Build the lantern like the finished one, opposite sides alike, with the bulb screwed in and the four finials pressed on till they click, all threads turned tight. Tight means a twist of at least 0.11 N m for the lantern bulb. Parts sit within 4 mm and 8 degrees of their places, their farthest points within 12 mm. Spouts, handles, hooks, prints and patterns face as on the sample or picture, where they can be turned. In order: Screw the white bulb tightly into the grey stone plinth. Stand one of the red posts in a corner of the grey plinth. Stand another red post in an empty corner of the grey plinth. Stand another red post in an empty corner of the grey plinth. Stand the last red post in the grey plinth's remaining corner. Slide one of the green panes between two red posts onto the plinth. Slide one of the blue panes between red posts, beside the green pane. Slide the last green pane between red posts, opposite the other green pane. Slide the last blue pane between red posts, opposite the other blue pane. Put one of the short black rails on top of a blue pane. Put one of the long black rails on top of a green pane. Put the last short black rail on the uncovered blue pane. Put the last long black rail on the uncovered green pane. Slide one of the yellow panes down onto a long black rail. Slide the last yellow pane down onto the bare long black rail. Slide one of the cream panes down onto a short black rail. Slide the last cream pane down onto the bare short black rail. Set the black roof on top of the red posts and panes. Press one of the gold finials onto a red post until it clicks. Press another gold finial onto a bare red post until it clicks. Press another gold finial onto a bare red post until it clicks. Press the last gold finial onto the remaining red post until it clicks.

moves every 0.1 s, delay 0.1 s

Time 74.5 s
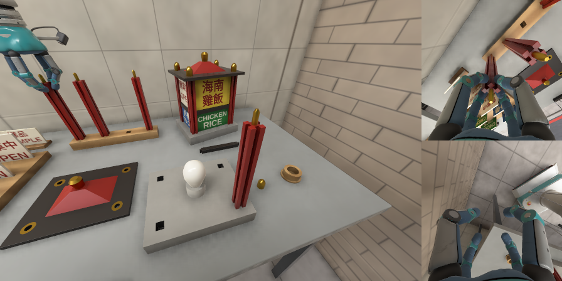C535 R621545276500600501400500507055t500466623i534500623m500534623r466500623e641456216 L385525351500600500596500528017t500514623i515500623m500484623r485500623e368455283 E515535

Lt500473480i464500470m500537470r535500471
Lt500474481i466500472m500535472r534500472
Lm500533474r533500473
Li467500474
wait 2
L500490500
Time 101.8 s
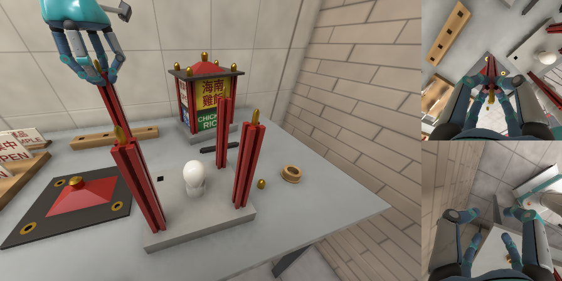C535 R621546276500600501400500507055t500466623i534500623m500534623r466500623e641456216 L451516321500600500596500527013t500513621i513500622m500487622r487500622e384452299 E515535

L526503479
L516504487e514500509
L507502493
hold
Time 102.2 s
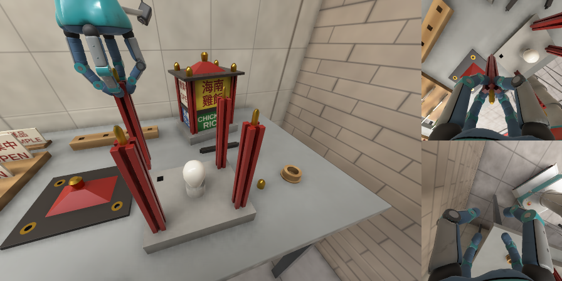C535 R621546276500600501400500507055t500466623i534500623m500534623r466500623e641456216 L461518313500600500596500528013t500513621i513500622m500487622r487500622e391452303 E515535

hold
L500499500
L501499499
L505499496
L509500493
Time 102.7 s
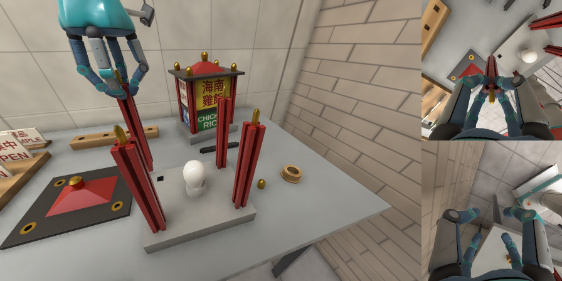C535 R621546276500600501400500507055t500466623i534500623m500534623r466500623e641456216 L462518313500600500596500528013t500513621i513500622m500487622r487500622e392452304 E515535

L513501490
L514502489
L511503491
L506503494
